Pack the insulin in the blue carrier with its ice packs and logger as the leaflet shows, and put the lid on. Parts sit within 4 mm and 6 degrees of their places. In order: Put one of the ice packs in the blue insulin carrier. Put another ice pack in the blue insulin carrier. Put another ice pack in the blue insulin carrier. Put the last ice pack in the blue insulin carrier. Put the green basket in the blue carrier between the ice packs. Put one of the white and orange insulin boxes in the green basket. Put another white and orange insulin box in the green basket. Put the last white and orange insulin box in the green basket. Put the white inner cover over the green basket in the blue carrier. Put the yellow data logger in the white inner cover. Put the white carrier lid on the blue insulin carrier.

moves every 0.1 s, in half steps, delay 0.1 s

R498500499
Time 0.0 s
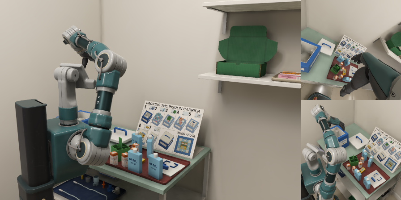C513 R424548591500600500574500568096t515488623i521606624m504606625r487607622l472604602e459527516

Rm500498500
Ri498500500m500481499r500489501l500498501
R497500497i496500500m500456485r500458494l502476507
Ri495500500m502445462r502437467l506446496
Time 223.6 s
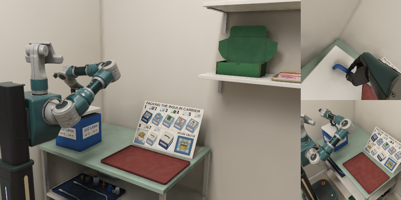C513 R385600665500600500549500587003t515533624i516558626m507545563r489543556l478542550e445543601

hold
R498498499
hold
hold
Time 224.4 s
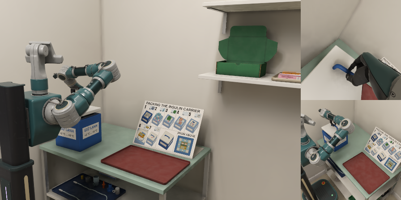C513 R385601665501600500549499587003t515533624i516557626m507545563r489543556l478542550e445543601

R497520497e495500503
R498520499
R498516499
R499512497
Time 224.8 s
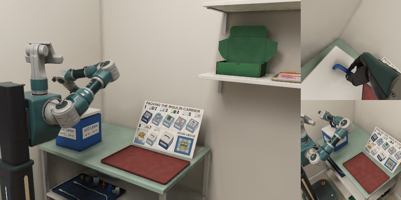C513 R385605664503600502549497587003t516533624i516557625m507545563r489543556l478542550e444544602

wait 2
Rt500504499i500496498
Rt500499500i500499500
Ri500501500
Rt500498500i500501500
Rt500498500i500502500
Rt500497500i499503500
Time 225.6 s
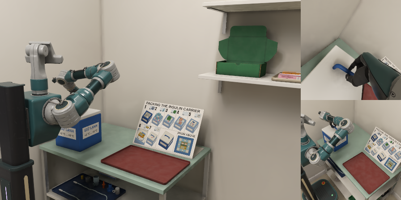C513 R385606664503600502549497587006t515531624i516559626m507545563r489543556l478542550e444544603

Rt500492500i499511500m500498503r500498504l500499503
Rt500487501i499515500m500499503
Rt500483501i500518500m500499507r500498507l501498506
Rt500484500i500515500m500500506r500500504l501499503
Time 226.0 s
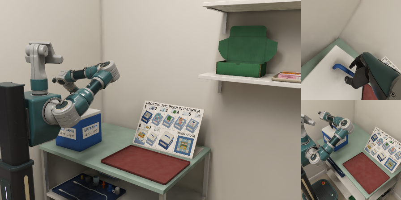C513 R385606664503600502549497587022t515521625i515572626m507544565r490541559l478541553e444544603

Rt500491500m500500506r500500504
Rm500500505l500500502
Rt500499500r500500502
Rr500500502
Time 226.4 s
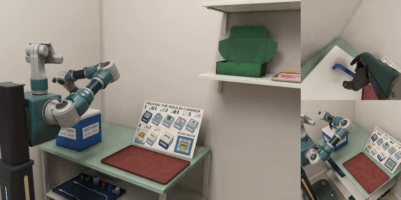C513 R385606664503600502549497587039t515509625i515584626m507544573r490541564l478540557e444544603

R498490499l501500502
R498472499r500499501
R499452496
R499436491
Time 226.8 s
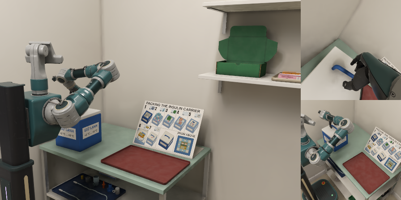C513 R385603664503600502549497587040t515509625i515584626m507544574r490541566l479539559e444543602

R496430482
R492430466
R489440446e502462469
R487450430
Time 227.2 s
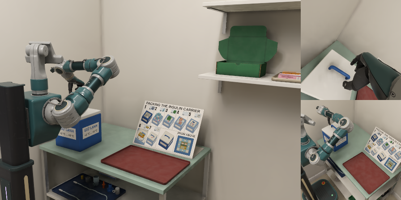C513 R384589659503600502549497587040t515509625i515584626m507544574r490540566l479539559e444538598

R486460428
R487468439
R490478454
R493486470
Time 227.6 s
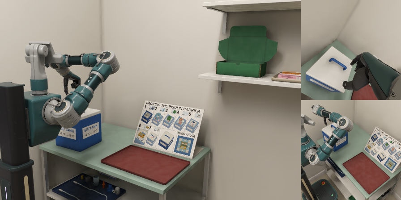C513 R382581646503600502549497587040t515509625i515584626m507544574r490540566l479539559e445531591

R496492482
R496494488
hold
R497498497
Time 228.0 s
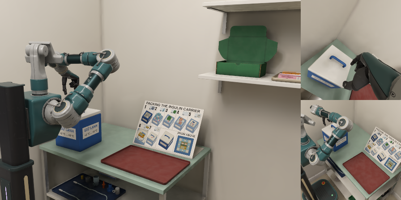C513 R381579642503600502549497587040t515509625i515584626m507544574r490540566l479539559e446529590

hold
hold
hold
R496500499
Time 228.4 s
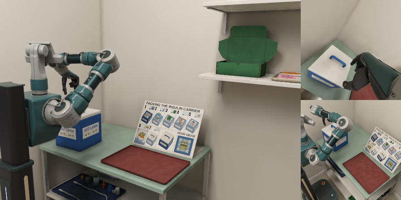C513 R381579642503600502549497587040t515509625i515584626m507544574r490540566l479539559e446529590

hold
hold
hold
hold
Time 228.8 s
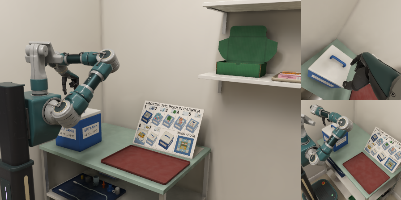C513 R381579642503600502549497587040t515509625i515584626m507544574r490540566l479539559e445529590

done
